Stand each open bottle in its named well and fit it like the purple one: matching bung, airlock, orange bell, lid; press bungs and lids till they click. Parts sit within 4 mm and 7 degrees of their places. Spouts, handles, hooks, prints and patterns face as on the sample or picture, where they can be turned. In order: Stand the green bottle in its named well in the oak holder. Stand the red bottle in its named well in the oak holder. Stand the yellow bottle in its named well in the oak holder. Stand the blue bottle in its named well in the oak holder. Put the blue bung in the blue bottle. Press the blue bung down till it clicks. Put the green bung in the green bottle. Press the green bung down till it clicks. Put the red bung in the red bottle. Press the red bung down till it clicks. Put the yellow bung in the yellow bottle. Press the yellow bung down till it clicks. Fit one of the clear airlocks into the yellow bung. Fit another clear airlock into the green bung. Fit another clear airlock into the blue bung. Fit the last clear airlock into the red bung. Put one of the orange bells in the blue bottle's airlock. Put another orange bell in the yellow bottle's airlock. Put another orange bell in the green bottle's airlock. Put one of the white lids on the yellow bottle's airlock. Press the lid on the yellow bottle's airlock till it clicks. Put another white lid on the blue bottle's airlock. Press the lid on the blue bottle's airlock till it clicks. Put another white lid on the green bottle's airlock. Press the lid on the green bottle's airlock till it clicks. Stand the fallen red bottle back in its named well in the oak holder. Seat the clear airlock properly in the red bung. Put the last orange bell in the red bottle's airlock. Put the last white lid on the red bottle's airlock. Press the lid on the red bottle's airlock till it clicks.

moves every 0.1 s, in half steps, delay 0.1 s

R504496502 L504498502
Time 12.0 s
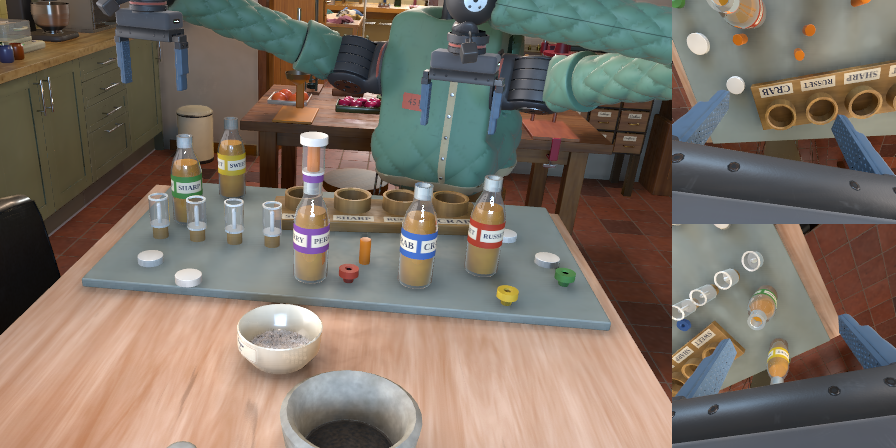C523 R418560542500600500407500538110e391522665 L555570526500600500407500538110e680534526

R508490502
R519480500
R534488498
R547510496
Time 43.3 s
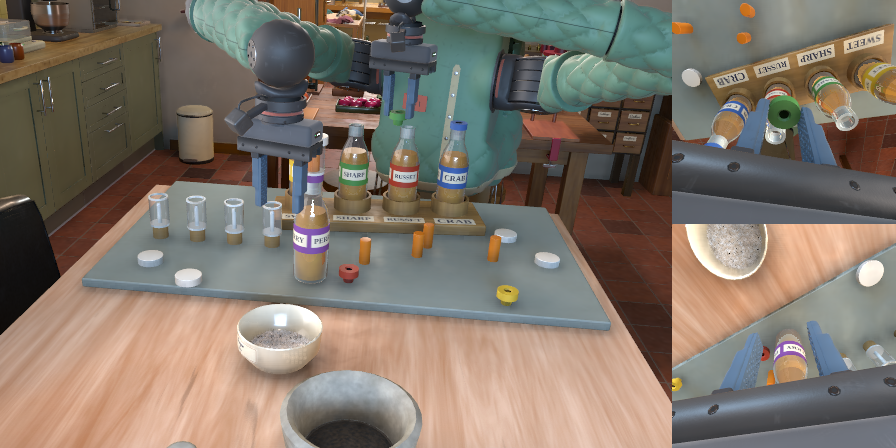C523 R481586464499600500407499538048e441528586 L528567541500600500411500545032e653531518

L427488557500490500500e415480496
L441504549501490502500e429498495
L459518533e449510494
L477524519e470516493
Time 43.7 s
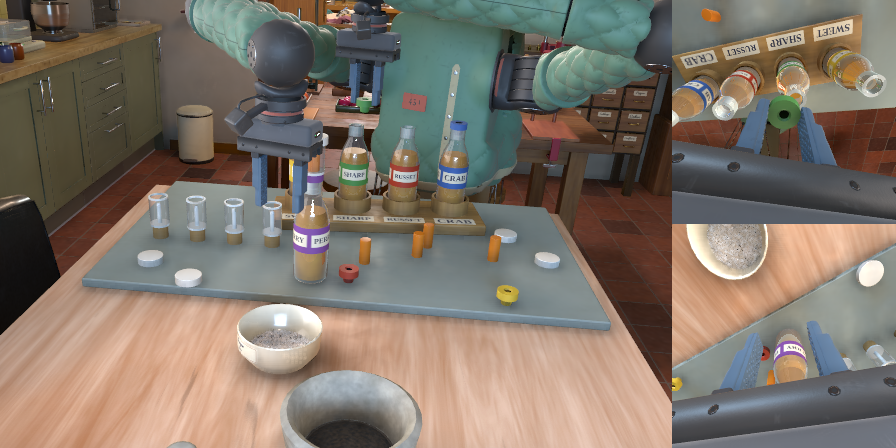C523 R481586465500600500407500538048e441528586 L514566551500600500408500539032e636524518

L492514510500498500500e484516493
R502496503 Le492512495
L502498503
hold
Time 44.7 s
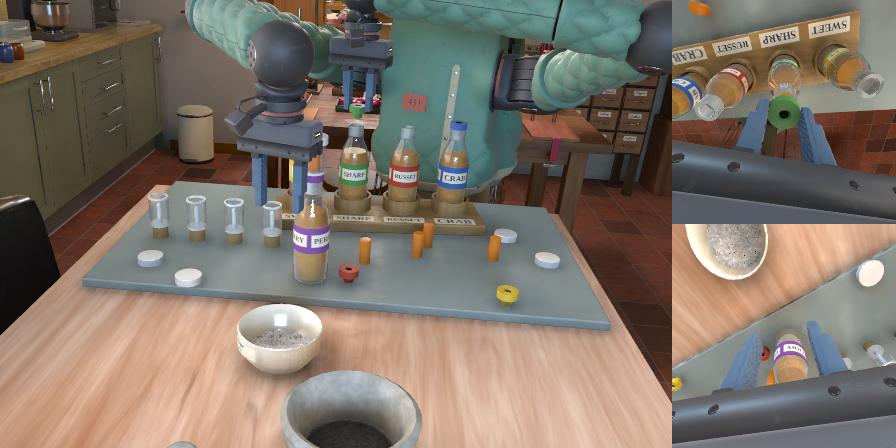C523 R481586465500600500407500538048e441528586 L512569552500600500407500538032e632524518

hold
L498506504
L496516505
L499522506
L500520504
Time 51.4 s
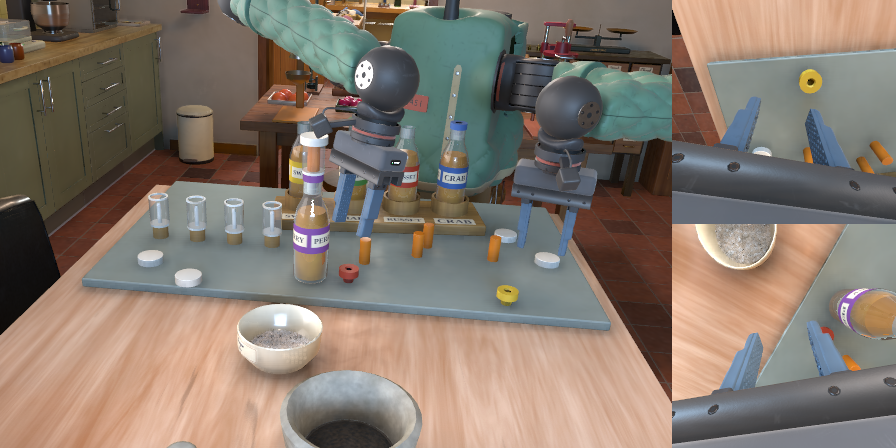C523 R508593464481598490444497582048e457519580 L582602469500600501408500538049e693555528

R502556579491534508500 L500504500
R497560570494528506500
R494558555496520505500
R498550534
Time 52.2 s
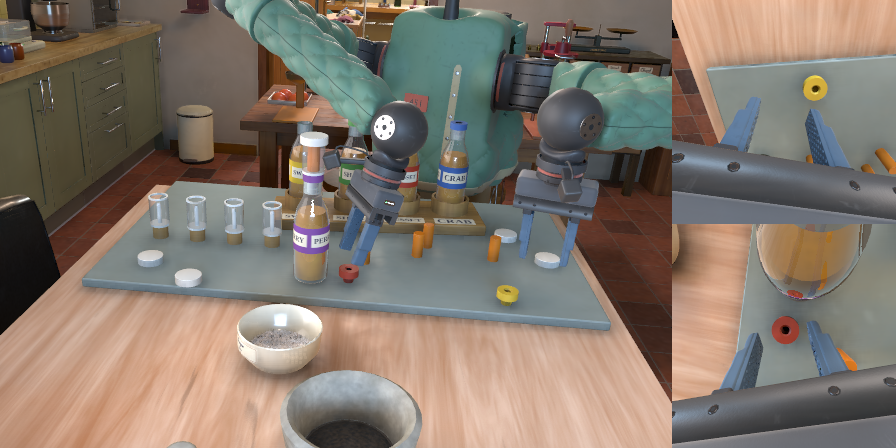C523 R509614483470595490469500595048e452517584 L582605468500600500408500538049e694557528

R498496504
hold
hold
hold
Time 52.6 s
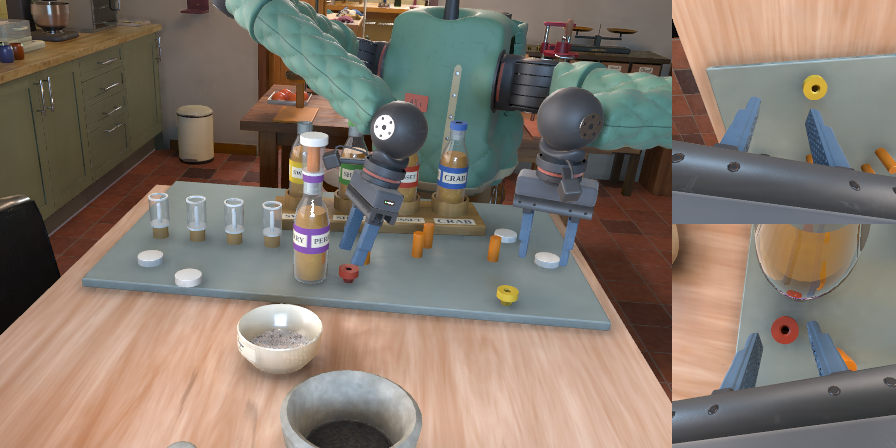C523 R509614483471595490469500595048e452517584 L582605468500600500408500538049e694557528

L498496504
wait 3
R499510503
R499524503
R499532503
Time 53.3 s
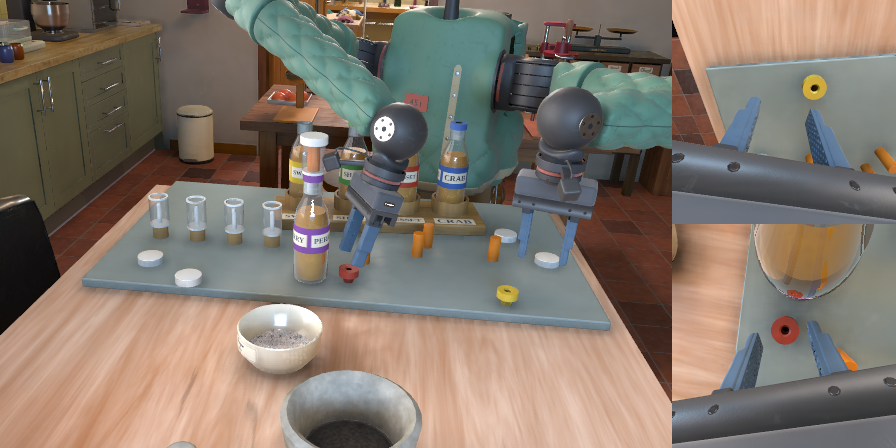C523 R509615483471595490469500595048e452517584 L582605468500600500408500538049e694557528

R498528504
R498520504
R499512503
hold
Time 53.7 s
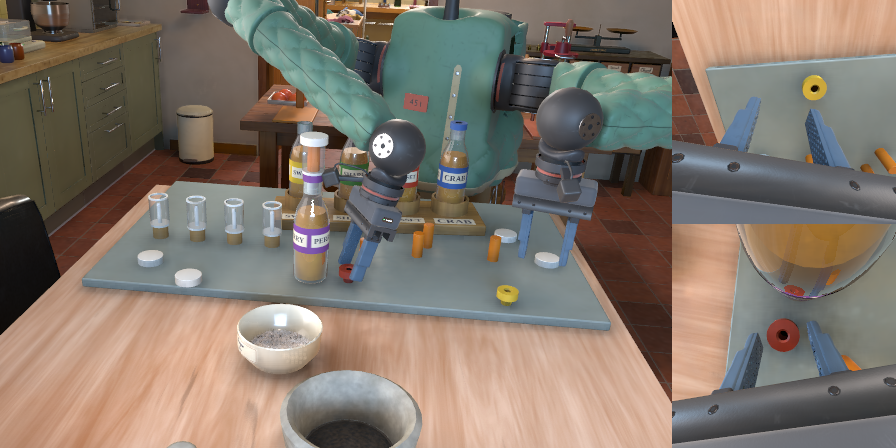C523 R509621483471595490469500595048e452520582 L582605468500600500408500538049e694557528

hold
R499498503500500500474
hold
hold
R498496504
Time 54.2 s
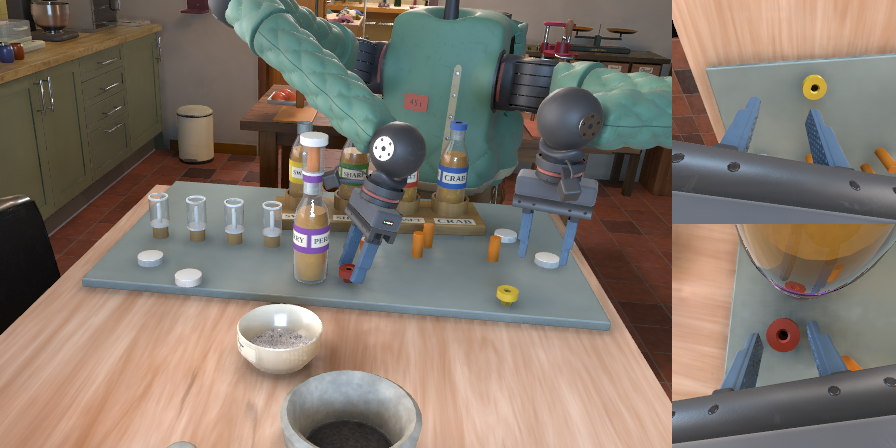C523 R509622483471595490469500595038e452521582 L582605468500600500408500538049e694557528

hold
hold
R500492504
R503470508
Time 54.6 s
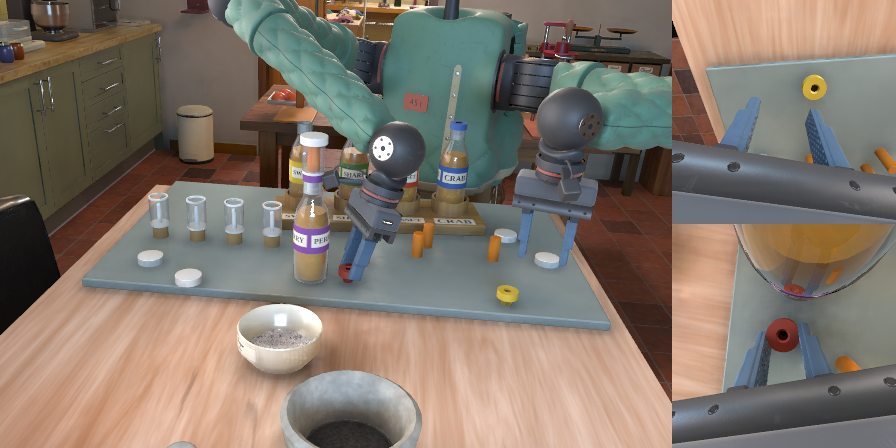C523 R509622483471595490469500595030e452521582 L582605468500600500408500538049e694557528

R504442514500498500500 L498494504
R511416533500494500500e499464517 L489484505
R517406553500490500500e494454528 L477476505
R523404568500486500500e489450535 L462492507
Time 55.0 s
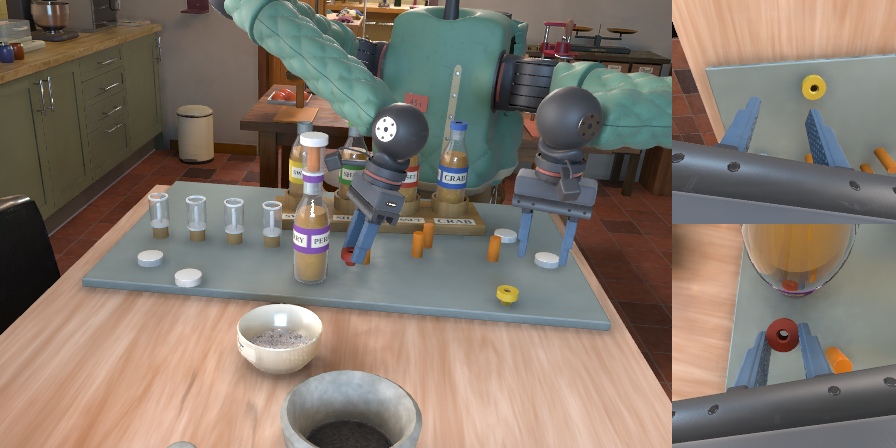C523 R510613486471595490467500595030e451515585 L581604468500600500408500538049e693556528

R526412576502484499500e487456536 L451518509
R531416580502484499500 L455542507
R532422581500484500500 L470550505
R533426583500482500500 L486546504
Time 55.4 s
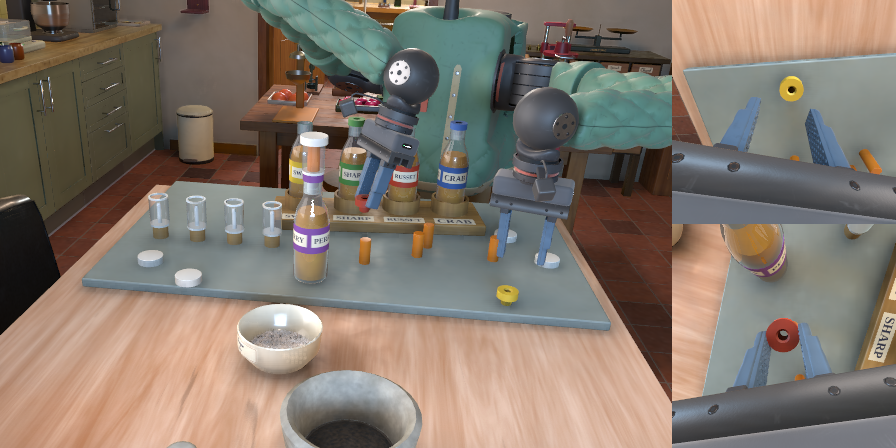C523 R516594500472595487457500590030e447503595 L573607469500600500408500538049e687557524

R532426586500482500500e487464539 L495532503
R533428590502482499500e488466538 L498516504
R535430594502482499500e488468538
R536436595502480499500e489472535
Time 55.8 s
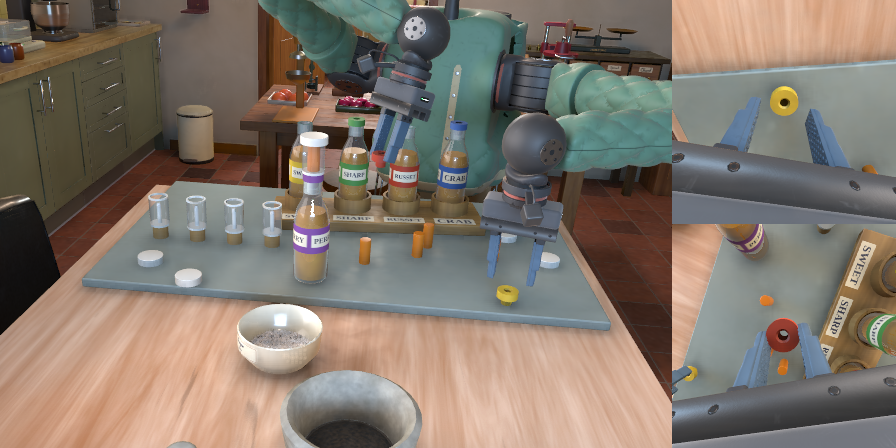C523 R523580517474595483446501584030e443493606 L571615469500600500408500538049e686560523

R536442595500480500500e491476534
R537450597500480500500e491478531
R537460597502480499500e492482529
R533478588502482499500
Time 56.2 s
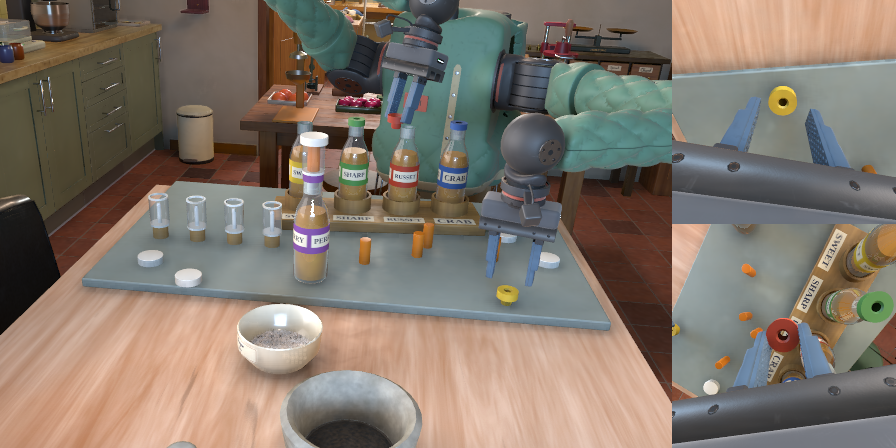C523 R530568536477595479435501576030e441485616 L571615469500600500408500538049e686560523

R529498576502484499500
R518514552502490499500
R510522531500494500500
R504516514
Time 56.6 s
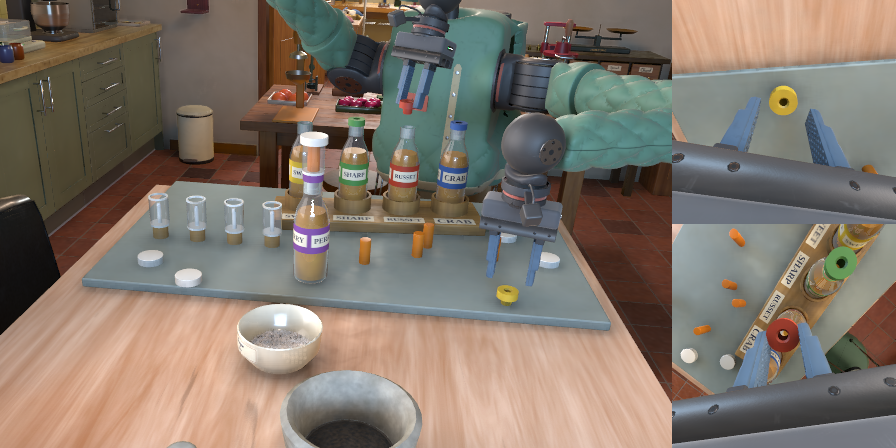C523 R536567551479595477427500568030e439483621 L571614469500600500408500538049e686560523

hold
hold
hold
hold
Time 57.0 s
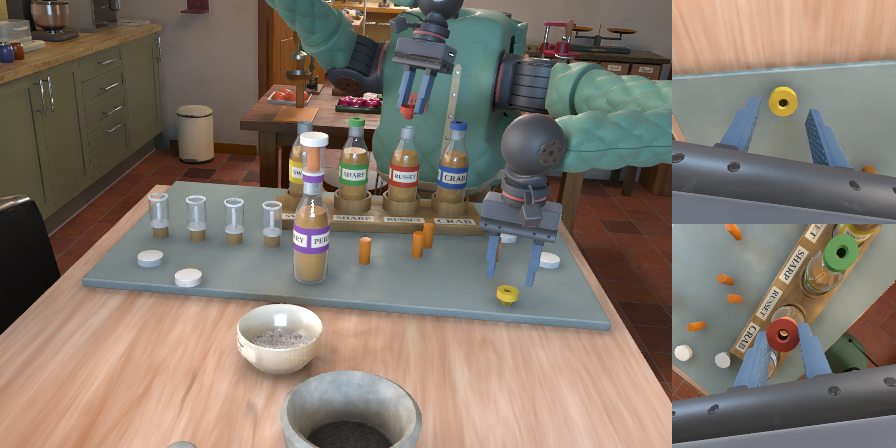C523 R537569553479595477426500567030e439483620 L571615469500600500408500538049e686560523

R499508503
R502520503e507510481
R502524503
R499522503
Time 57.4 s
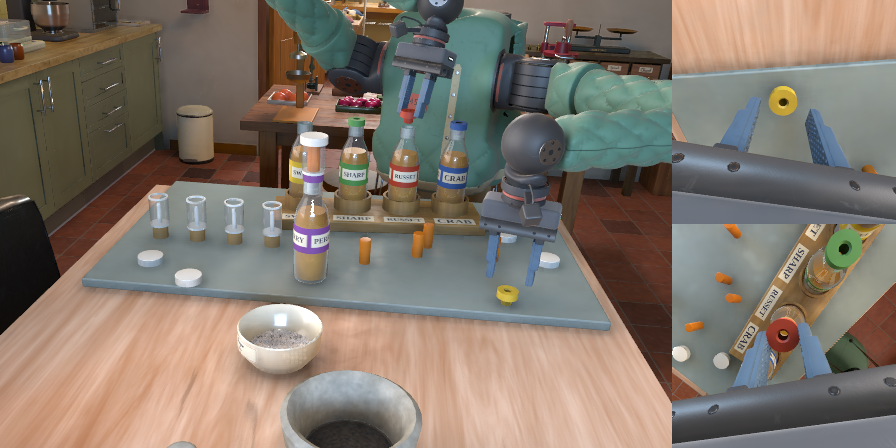C523 R537572553479595477426500567030e439484619 L571615469500600500408500538049e686560523

R499522503500500500500
R499524503
hold
R499508503502500499510
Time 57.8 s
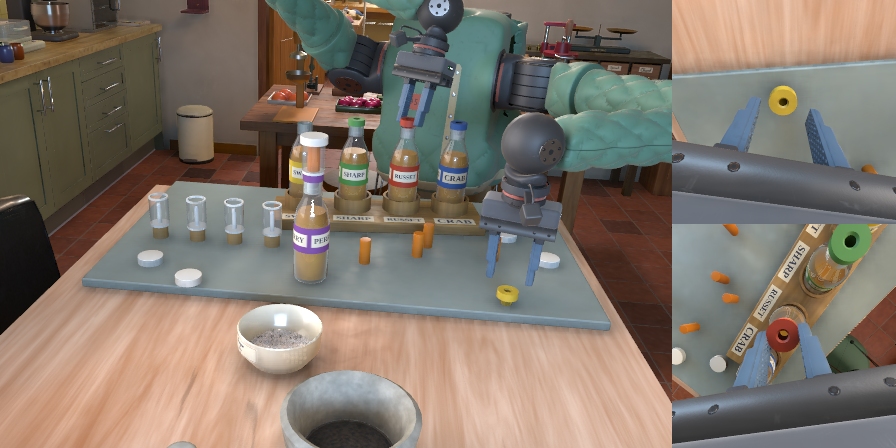C523 R537576553479595476426500567030e440485617 L571614469500600500408500538049e686560523

hold
hold
hold
R499494506
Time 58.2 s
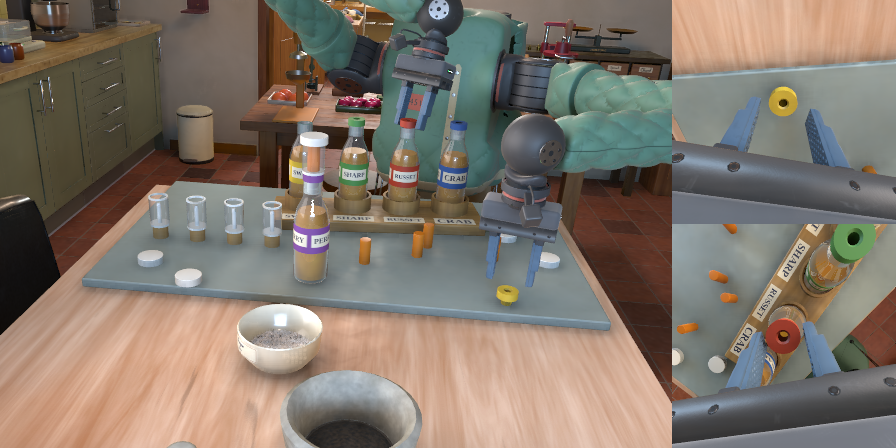C523 R537577553479595477426500567040e440486617 L571615469500600500408500538049e686560523

R499476506
R500460504
R499456503e503492508
R499466503502500499500
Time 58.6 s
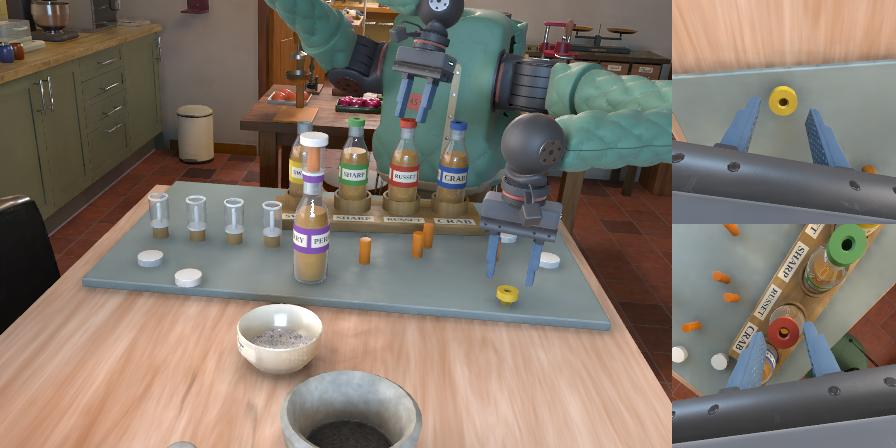C523 R537572553479595477426500567040e440485618 L571614469500600500408500538049e686560523

R497482502509500492500
R498496501517500485500
R496502500521500480500
R497502502521500480500
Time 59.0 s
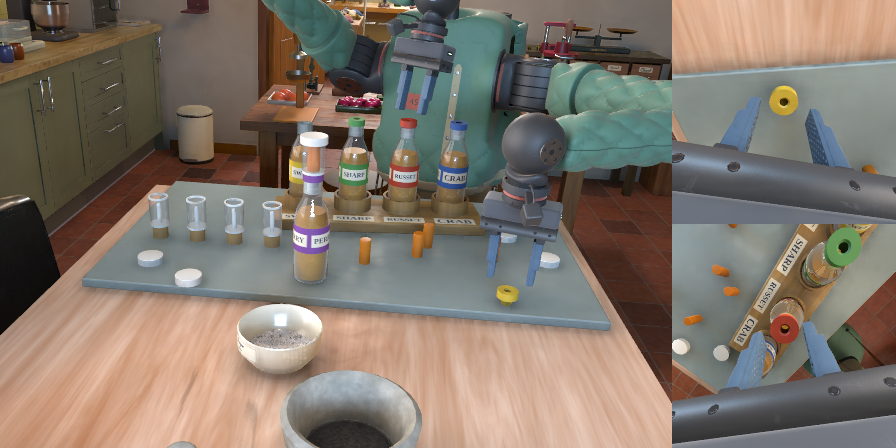C523 R537570553486598485426500567040e437486619 L571614469500600500408500538049e686560523

R498502504522500479500
R500502504521500480500e476546480
R500500504511500488500
R499498503504500495500
